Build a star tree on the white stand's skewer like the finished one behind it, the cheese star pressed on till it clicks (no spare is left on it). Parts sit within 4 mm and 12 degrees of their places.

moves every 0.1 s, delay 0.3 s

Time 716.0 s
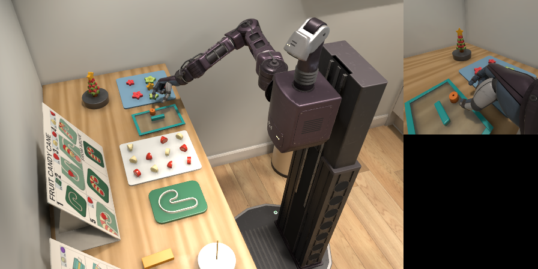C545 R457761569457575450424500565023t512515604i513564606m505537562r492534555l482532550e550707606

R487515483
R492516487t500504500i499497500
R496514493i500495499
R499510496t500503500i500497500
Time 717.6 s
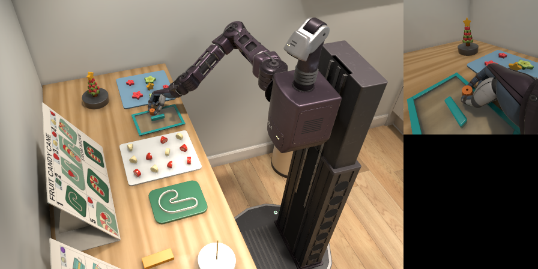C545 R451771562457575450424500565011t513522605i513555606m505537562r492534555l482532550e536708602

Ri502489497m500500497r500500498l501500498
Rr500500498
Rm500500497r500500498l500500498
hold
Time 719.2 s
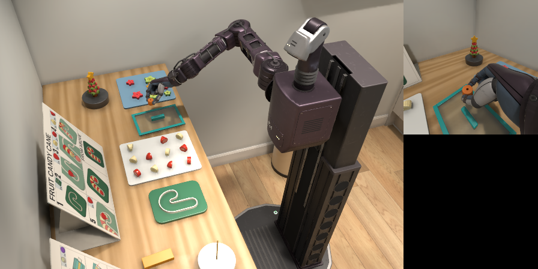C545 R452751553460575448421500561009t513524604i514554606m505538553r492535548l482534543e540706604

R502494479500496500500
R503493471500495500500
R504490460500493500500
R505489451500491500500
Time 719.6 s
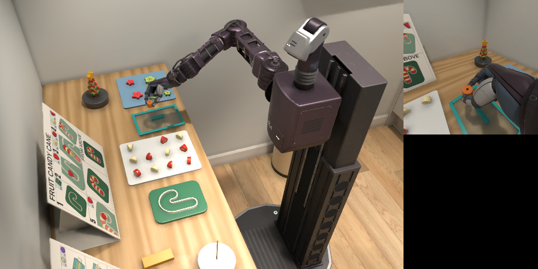C545 R452747544463576446417500556009t513524604i514554606m505538553r491536547l482535543e536706602

R507488445500489500500
R508487442500489500500
R509487441500489500500
R510487441499489500500
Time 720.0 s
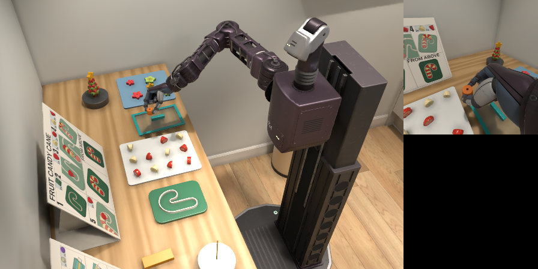C545 R454743528469576442412500547009t513524604i514554606m505538553r491536547l482535543e527705599

R512488442499488500500
R514489443500488500500e468479467
R515490443500488500500e469477463
R516490443500489500500e471482461
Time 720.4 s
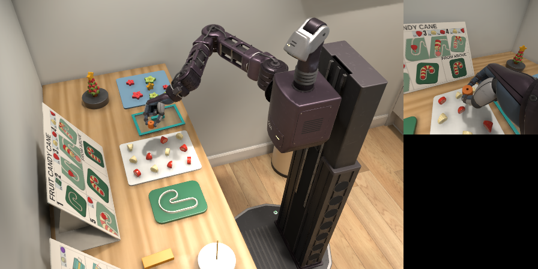C545 R458738504479575438406500533009t513524604i514554606m505538553r491536547l482535543e513704589

R518492443500489500500e473492459
R519492444500488500500e476493457
R521493444500488500500e479491456
R523494444500488500500
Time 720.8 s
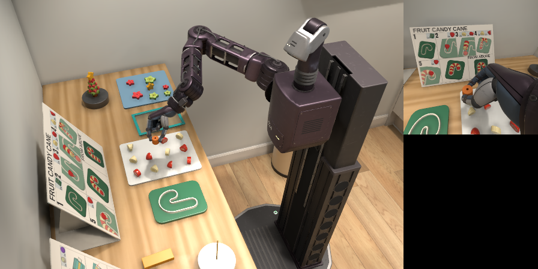C545 R464734481489576436402500517009t513524604i514554606m505538553r491536547l482535543e500697574

R525494445499488500500
R526495446499488500500
R528497447500489500500e490496453
R530498448500489500500e494494451
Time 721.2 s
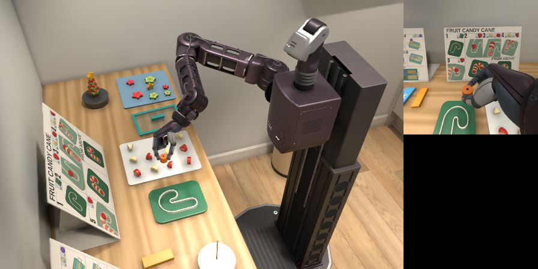C545 R473731458500576435400500501009t513524604i514554606m505538553r491536547l482535543e491693556

R532498448500489501500e497496450
R533499449499488501500e500499452
R534500449499488500500e502501453
R533500450500489500500e506501451
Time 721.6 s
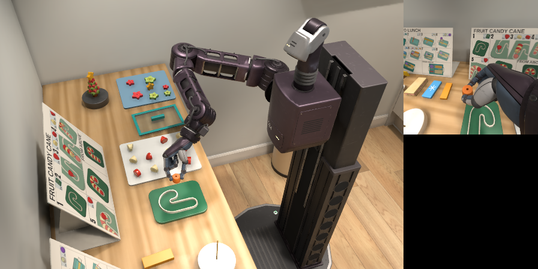C545 R484730437510576436401501485009t513524604i514554606m505538553r491536547l482535543e486692537

R534499449500489500500e509502450
R533499450500489500500e511501455
R532500451499489500500
R528503457499490500500e513515460
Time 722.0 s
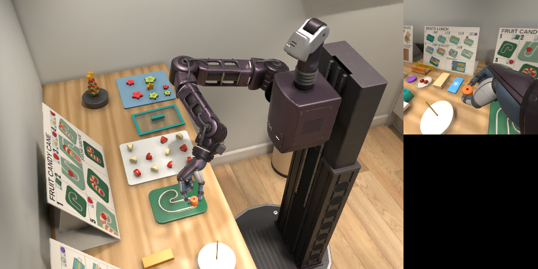C545 R497730417520576438405500469009t513524604i514554606m505538553r491536547l482535543e487692517

R522508466500492500500e510520471
R514512479500495500500e507519481
R508513489e504518489
R504510497499499500500
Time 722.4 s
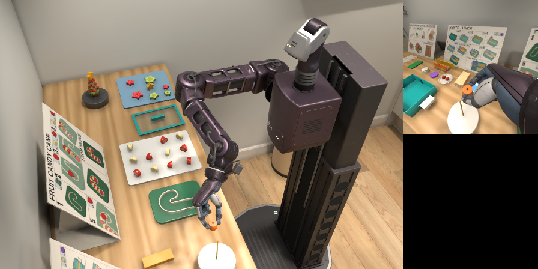C545 R510731398529576442410500456009t513524604i514554606m505538553r491536547l482535543e492694499

R501504500
hold
hold
hold
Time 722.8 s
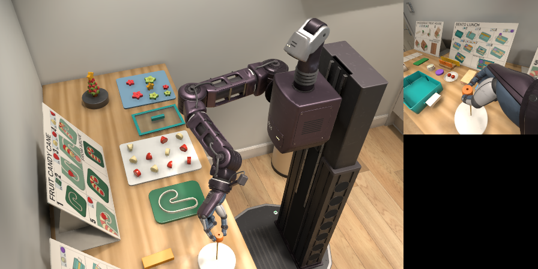C545 R513736394531575442412500452009t513524604i514554606m505538553r491536547l482535543e494701493

hold
hold
R501500501
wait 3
R501502501t503511497i501487496
R500505502
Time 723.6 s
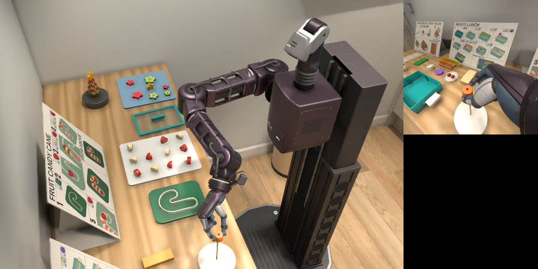C545 R512736394531575442412500452009t513524604i514554606m505538553r491536547l482535543e494701494

R500507502
R500507502
R500508501
R501508501t500511497
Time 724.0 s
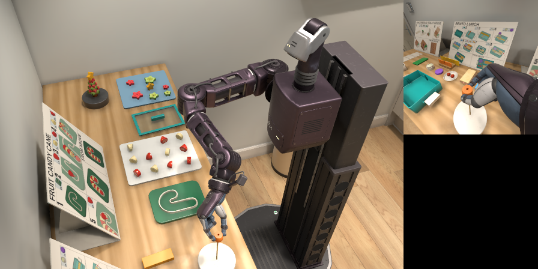C545 R512737395531575442412500453009t514524604i513554605m505538553r491536547l482535543e494702494

R501510500e500517501
R501513500e501520499
R501521500e501523501
R501529500e503528500
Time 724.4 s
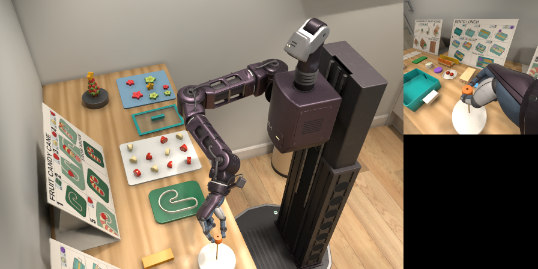C545 R512740395531575442412500452009t514524604i513554605m505538553r491536547l482535543e493704494

R501534500e505537502
R501537500e507541503
R501535500e509539503
R501531500t499511497
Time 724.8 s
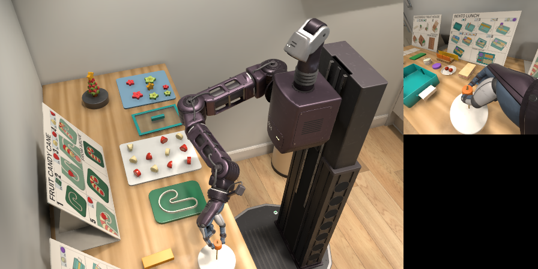C545 R512750395532575442412500452009t514524604i513554605m505538553r491536547l482535543e494714495

R501523500
R501515500
hold
R501502501
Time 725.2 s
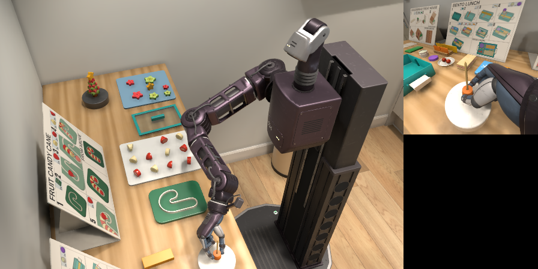C545 R512763395532575442412500452009t513524604i513554605m505538553r491536547l482535543e497729496

hold
hold
hold
Rt501506499i501493498
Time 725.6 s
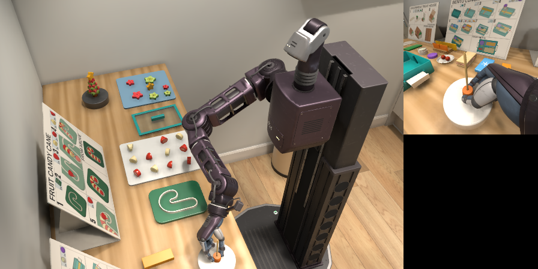C545 R512766395531575442412500452009t512524604i513554605m505538553r491536547l482535543e498731496

Rt500501500i500499500
Rt500498500i500502500
Rt500496500i500504500
Rt500497500
Rt500499500i500503500
Ri500501500m500499504r500500501l500500502
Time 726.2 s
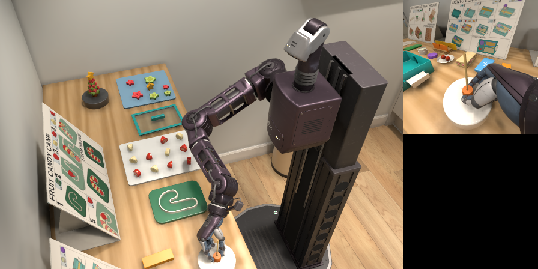C545 R512766395531575442412500452012t512522604i513555606m505538553r491536547l482535543e498731496

Rm500500505r500498505l500498504
R501497499t500495500i500504500m500500505r500499504l501498505
R501492499m500500502r501498504l500499503
R501482500m500500502r500498503
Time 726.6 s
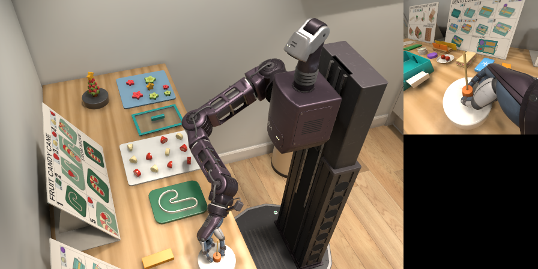C545 R512766395531575442412500452015t512520604i513559606m505537554r491536547l482535543e498731496

R501471500m500499504r500499503l500500501
R500462500r500501503l501499502e493475497
R501456500t501500500r500501501l501500501e493470496
R501453500t501496500i500504500r500501501l500500501e494467496
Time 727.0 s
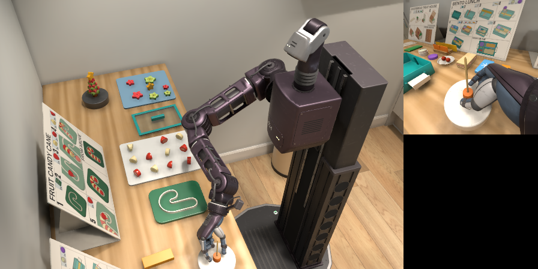C545 R512763395531575442412500452021t512516604i513563606m505537559r492533553l481534548e497730496

R501451500l500500501e494458497
R499456502500501500500e495458499
R496462508500502500500e494460505
R491473517500504500500e492467516
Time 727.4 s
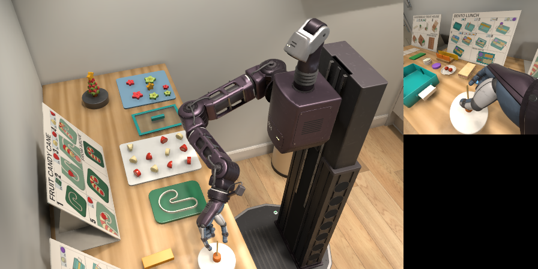C545 R512746395531575442412500453023t513515604i513564606m505536562r492534555l482533549e495719495

R483485528500507500500
R478495538500509500500
R473499545500511500500
R471501548500512500500e488499544
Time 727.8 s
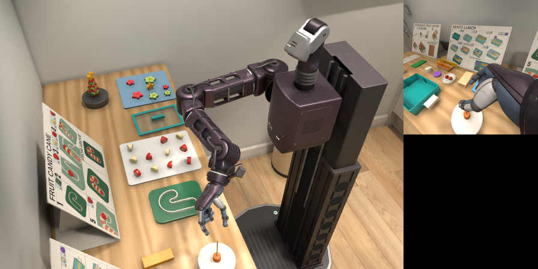C545 R510730398529575441411500455027t513512604i513567606m505536562r492534556l482533550e492703497

R470501549500512500500e490500547
R470500550500512500500e494492547
R470501550500512500500e497489548
R471500549500512500500e500490548
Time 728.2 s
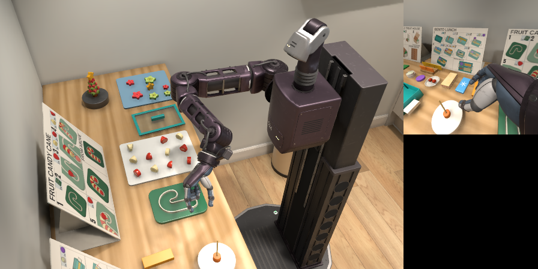C545 R499729415521575437405500469027t513512604i513567606m505536562r492534556l482533550e487702513

R471500549500512500500e503497546
R470500549500513500500e505501548
R470500548500513500500e508501545
R471500548500512500500e511501543
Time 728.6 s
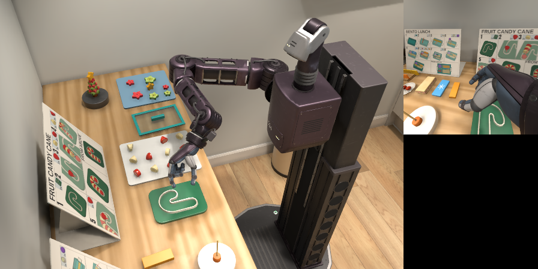C545 R486729436510575434401500485027t513512604i513567606m505536562r492534556l482533550e485699533

R471500548500512500500e513503544
R471501548500512500500e515504541
R472502549500513500500e517504539
R473502550500513500500e519503538
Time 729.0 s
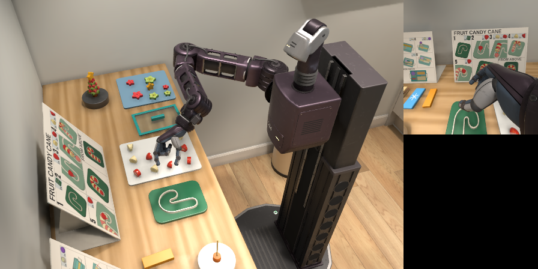C545 R473730456498574433400500503027t513512604i513567606m505536562r492534556l482533550e488699552

R474502551500513501500e521504536
R476503551500512501500e523503535
R478504553500513500500e524505532
R480503552500513500500e524506530
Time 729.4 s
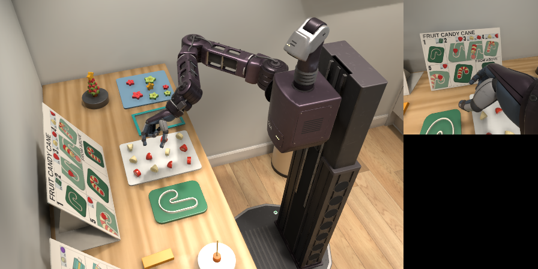C545 R461730476487574434402501520027t513512604i513567606m505536562r492534556l482533550e495701568

R482505553500513501500
R483507554500513501500
R485508555500513500500
R487508554500513500500
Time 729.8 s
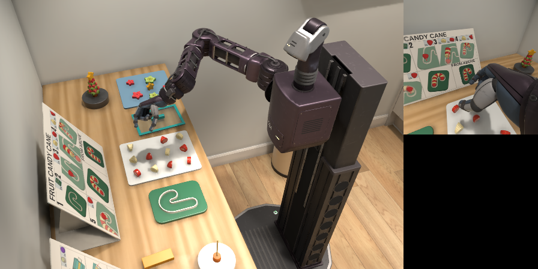C545 R452732498475573437407500537027t513512604i513567606m505536562r492534556l482533550e505703581

R489508554500513501500
R492510555499513501500
R494511556499513500500
R496512555500513500500
